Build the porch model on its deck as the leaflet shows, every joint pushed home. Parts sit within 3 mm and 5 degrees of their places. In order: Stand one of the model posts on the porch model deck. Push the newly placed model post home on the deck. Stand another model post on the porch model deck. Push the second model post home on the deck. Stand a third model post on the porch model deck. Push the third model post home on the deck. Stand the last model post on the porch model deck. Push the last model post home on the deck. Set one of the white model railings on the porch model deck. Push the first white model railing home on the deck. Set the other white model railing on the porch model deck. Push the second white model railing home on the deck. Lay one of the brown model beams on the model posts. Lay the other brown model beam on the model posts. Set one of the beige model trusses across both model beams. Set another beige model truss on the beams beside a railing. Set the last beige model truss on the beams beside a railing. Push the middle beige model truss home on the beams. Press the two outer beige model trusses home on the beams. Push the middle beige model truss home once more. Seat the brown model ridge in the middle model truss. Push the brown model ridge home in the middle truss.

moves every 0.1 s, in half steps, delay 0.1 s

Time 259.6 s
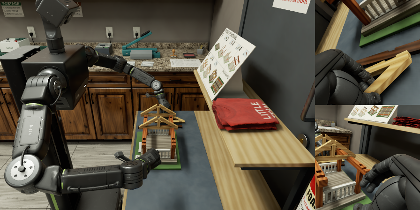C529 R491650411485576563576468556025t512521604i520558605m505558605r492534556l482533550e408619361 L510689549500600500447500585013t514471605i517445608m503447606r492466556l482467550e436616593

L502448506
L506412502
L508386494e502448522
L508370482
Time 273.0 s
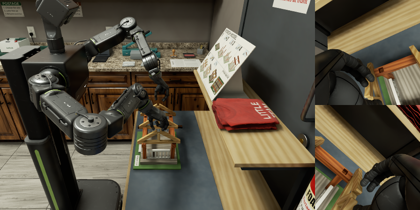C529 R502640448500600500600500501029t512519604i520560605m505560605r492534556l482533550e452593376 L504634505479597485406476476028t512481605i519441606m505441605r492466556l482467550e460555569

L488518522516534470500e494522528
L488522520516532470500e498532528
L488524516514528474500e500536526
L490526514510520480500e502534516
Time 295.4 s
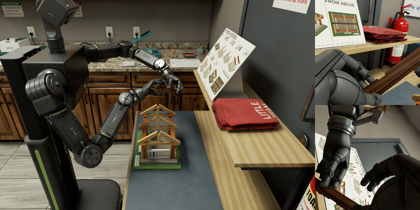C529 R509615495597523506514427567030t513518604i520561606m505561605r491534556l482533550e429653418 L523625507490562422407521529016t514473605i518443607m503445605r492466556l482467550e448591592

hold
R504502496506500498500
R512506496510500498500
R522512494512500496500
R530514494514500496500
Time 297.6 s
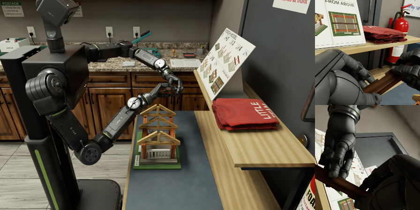C529 R519619495598520508511420559009t513527606i518549606m503548606r491534556l482533550e427655425 L523625507490562422407521529016t514473605i518443607m503445605r492466556l482467550e448591592

Rt500513496m500495497
Rt500515494m500497497
hold
hold
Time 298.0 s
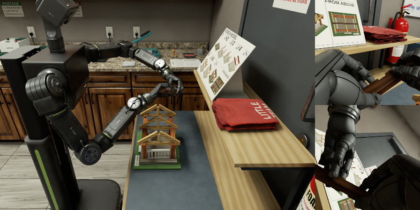C529 R519619495598520508511420559008t513529605i518549606m503549605r491534556l482533550e427655425 L523625507490562422407521529016t514473605i518443607m503445605r492466556l482467550e448591592

hold
Lt500498500i500502500m500501500
Lt500501500i500501500m500501500
Li500499500m500499500
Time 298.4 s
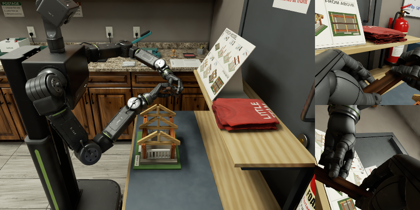C529 R519619495598520508511420559008t513529604i518549607m503549605r491534556l482533550e427655425 L523625507490562422407521529017t514474606i518443607m503444606r492466556l482467550e448591592

Lt500502500i500498500m500498500
Lt500502500i499497500m500497500
Lt500503500i499497500m500497500
Lt499508499i500494498m500492499
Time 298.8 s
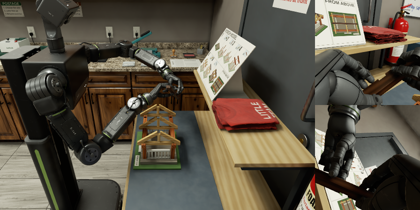C529 R519619495598520508511420559008t513530604i518549607m503550605r491534556l482533550e427655425 L523625507490562422407521529023t514476606i517440608m503442606r492466556l482467550e448591592

Lt499508499i502495498m501492499
Lt499506499i502498499m502496500
Li502500499m502500500
Li501502500m502503500
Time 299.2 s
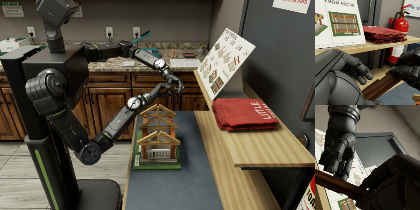C529 R519619495598520508511420559008t513530604i518549607m503550605r491534556l482533550e427655425 L523625507490562422407521529035t513483605i519436606m504435605r492466556l482467550e448591592

hold
L498492504
L500482518
L502472530
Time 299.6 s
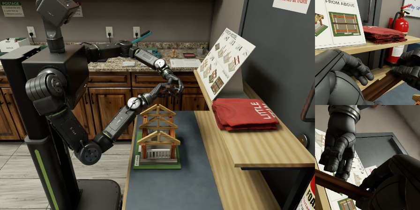C529 R519619495598520508511420559008t513530604i518549607m503550605r491534556l482533550e427655425 L523624508490562422407521529033t513484605i519438606m506438605r492466556l482467550e447590593

L502468536t499500500
L502472530
hold
R498498498 L500492506
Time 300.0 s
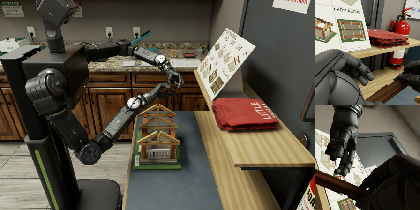C529 R519619495598520508511420559008t513530604i518549607m503550605r491534556l482533550e427655425 L524620513490562422407521529033t513484605i519438606m506438605r492466556l482467550e445589595

L498496500
hold
hold
L494496498506496502500
L488494498512492504500
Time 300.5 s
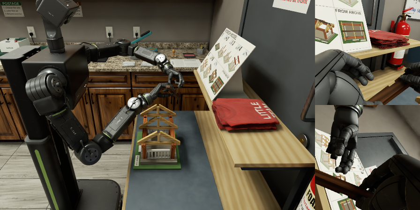C529 R519619495598520508511420559008t513530604i518549607m503550605r491534556l482533550e427655425 L524620514490562422407521529033t512484605i519438606m506438605r492466556l482467550e445589595

L474490498522484506500
L460486500528480508500
L446482502532476508500
L440482506532476508500e476350482
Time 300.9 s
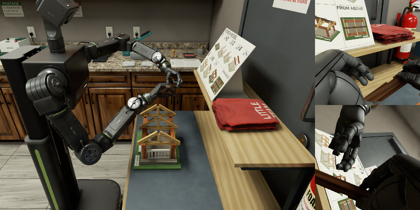C529 R519619495598520508511420559008t513530604i518549607m503550605r491534556l482533550e427655425 L520619514494571430404514523033t512484605i519438606m506438605r492466556l482467550e443572595

Re524488476 L454486508522482506500e480390480
Re546474452 Le488444486
Re566460432
Re572448430
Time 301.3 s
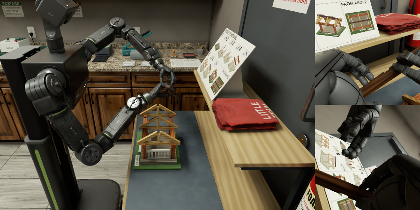C529 R519619495598520508511420559008t513530604i518549607m503550605r491534556l482533550e432652419 L513617516498578438401509514033t512484605i519438606m506438605r492466556l482467550e440558593

Re574440434 L496500496502500502500
R496498496504500506500e556452456 L474496498512494504500e492472492
R496496494508502514500e534470480 L452494502522486506500e480470500
R494496494512504526500 L440494504530480508500e476482508
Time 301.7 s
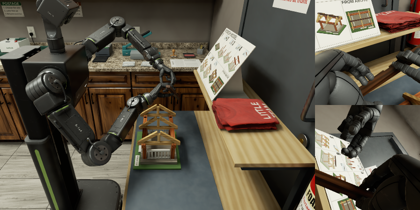C529 R519619495597521508513420558008t513530604i518549607m503550605r491534556l482533550e442644410 L512617516498581441401507513033t512484605i519438606m506438605r492466556l482467550e438555593

R492496492516506534500 L442498506530476508500e484498510
R490500488518508540500 L456506504526480506500e496506506
R490502484520508542500 L470510502518486504500e504508500
R488504480520508542500 L484510500512492502500e506508500
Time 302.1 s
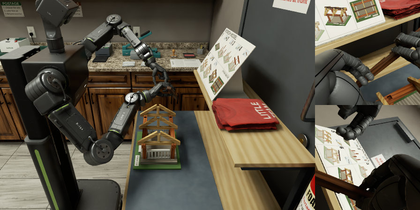C529 R518619494593537508528419551008t513530604i518549607m503550605r491534556l482533550e443643411 L503617517500588453400502502033t512484605i519438606m506438605r492466556l482467550e436555595

R486504478520508542500
R482506476520508540500
R480506474520508540500
R480510470520508542500
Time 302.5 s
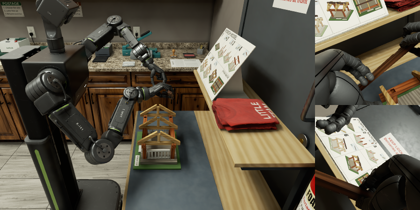C529 R515621490580560510553424538008t513530604i518549607m503550605r491534556l482533550e443643412 L502619518501591458400501499033t512484605i519438606m506438605r492466556l482467550e436556595

R480510468520508542500
R480512466520508542500
R480512466520508540500e498500494
R480514466520508542500e498500494
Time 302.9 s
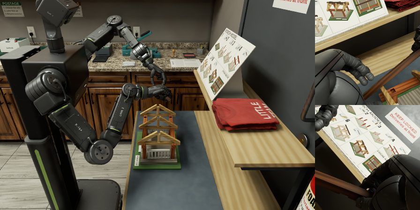C529 R512624485563576515572436527008t513530604i518549607m503550605r491534556l482533550e442644411 L502619518501591458400501499033t512484605i519438606m506438605r492466556l482467550e436556595

R478516466520508542500e508488480
R478514472520506540500e548428426
R480516468520508542500e569382390
R484518462518510542500e558378392
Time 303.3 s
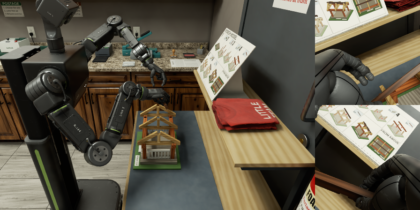C529 R508627481546586522585450518008t513530604i518549607m503550605r491534556l482533550e444641407 L502619518501591458400501499033t512484605i519438606m506438605r492466556l482467550e436556595

R484520458520510544500e530406420
R484518466520510544500e514430440 L496498498
R484518472520508544500e508440450
R488520476520508542500e504448458
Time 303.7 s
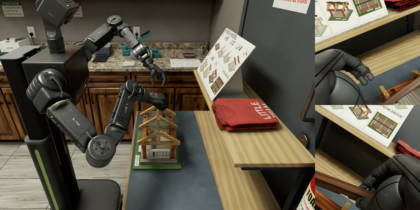C529 R505630475525592530595471509008t513530604i518549607m503550605r491534556l482533550e452624391 L502619517501591458400501499033t512484605i519438606m506438605r492466556l482467550e436556595

R490520476520508540500e498456462
R492520480516506532500e496468472
R492518484510504524500e496478480
R494514492506502514500e498488488
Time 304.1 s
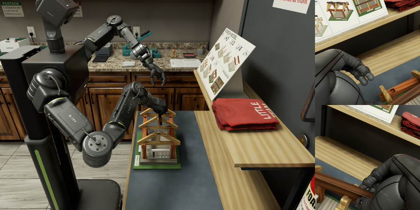C529 R503635472503591541600496502008t513530604i518549607m503550605r491534556l482533550e451615384 L502619517501591458400501499033t512484605i519438606m506438605r492466556l482467550e436556595

R496506496
hold
hold
hold
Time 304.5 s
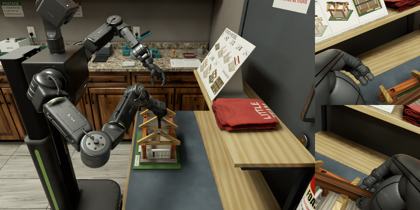C529 R502636471500591542600500501008t513530604i518549607m503550605r491534556l482533550e451614383 L502619517501591458400501499033t512484605i519438606m506438605r492466556l482467550e436556595

hold
L496508484496500502500e516510494
L496518464494498504500e532524490
L496532440492498504500e554540476
L496544424492496504500e566546466
L496552418492496502500e570542456
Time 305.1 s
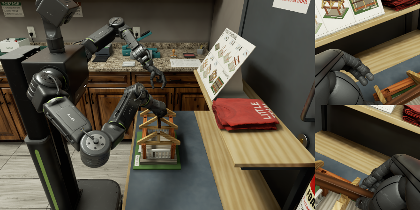C529 R502636471500591542600500501008t513530604i518549607m503550605r491534556l482533550e451614383 L501622511500590455400498498033t512484605i519438606m506438605r492466556l482467550e443561592

L494552422492496502500
L494544440
L494534460
L496528474498500500500
